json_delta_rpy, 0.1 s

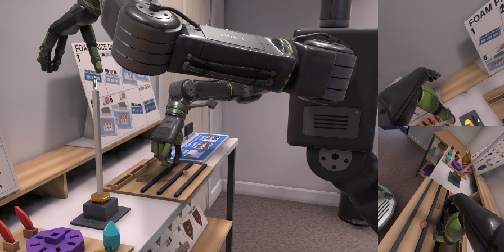R 421 -38 37, -1 -1 -100, 12 99 -1, 17, tips 17 25 106, 17 69 108, 6 43 74, -10 40 66, -21 39 60. L 563 191 324, 0 0 -100, -100 0 0, 96, tips 15 12 123, 21 -106 124, 4 -106 125, -13 -107 122, -28 -104 102. Base. Camera 45 958 395, 30 -93 -22, -95 -31 1

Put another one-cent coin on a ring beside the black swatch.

{"right": {"position": {"x": 0.1, "y": 13.1, "z": -5.8}, "rotation": {"roll": 0.1, "pitch": 0.2, "yaw": 1.5}, "grip": 0.18}, "left": {"position": {"x": -0.1, "y": 0.5, "z": 0.0}}}
